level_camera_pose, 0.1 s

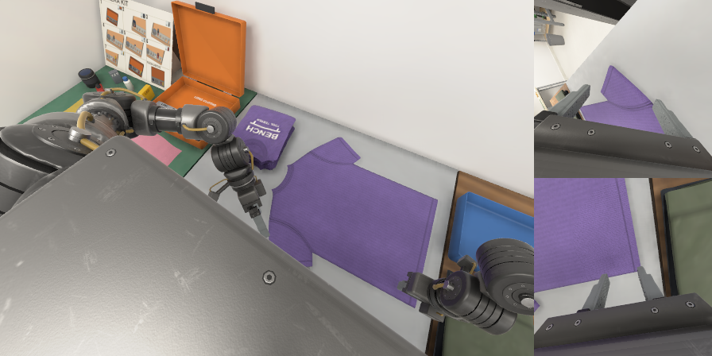R 364 643 57, 9 99 15, 87 0 -49, 50. L -18 625 237, 34 79 -52, -20 60 78, 110. Base. Camera 712, 0 86 52, 100 0 0
R591661264509599515587500451050 L496656309534579448480560578110 B500500500

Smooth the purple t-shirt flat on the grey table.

L507656295527578444509556582110
